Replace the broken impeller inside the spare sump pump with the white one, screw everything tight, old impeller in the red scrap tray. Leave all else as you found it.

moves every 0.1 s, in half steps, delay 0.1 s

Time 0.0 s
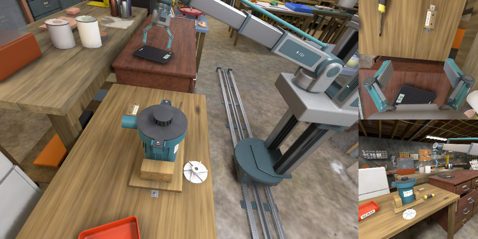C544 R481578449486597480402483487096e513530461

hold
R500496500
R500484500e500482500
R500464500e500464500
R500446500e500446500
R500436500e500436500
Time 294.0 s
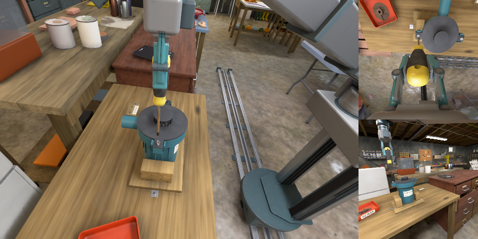C544 R494545327500600500495500600034e517496333

hold
R500502500
R501506498
R503512499
R503514499
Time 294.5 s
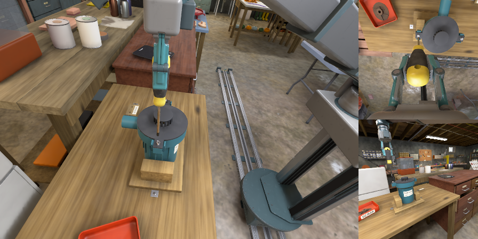C544 R494545327500600500495500600034e517497333

R503514499
R503514499
R501514498
R501514498
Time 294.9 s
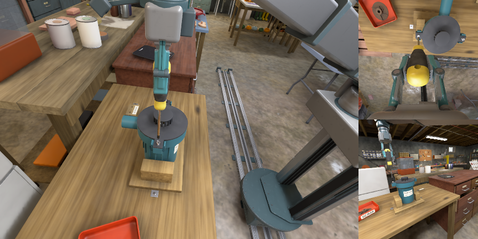C544 R494548326500600500495500600034e517499333

R500512500
R500512500
R500512500
R500514500
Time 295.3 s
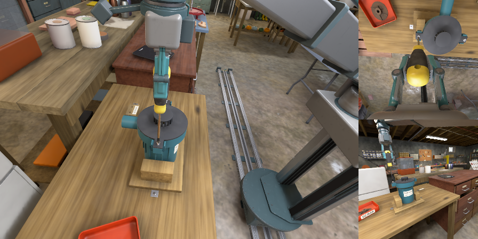C544 R494550326500600500495500600034e517501333

R500514500
R500514500
R500500500
hold
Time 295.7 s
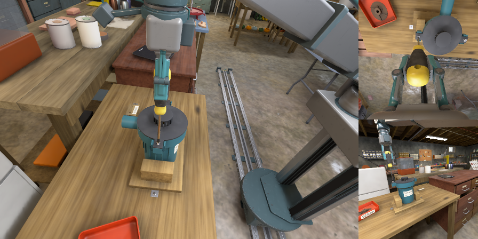C544 R495551326500600500495500600034e517502333

hold
hold
hold
hold
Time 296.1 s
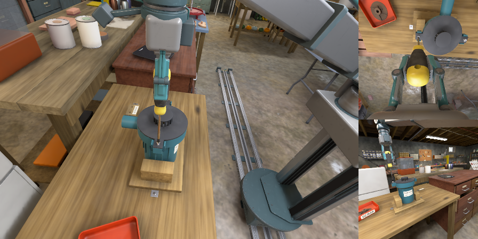C544 R494551326500600500495500600034e517502333

R500504500500548500500
R498506499500598500500
R497508501500638500500
R498506503498650499500
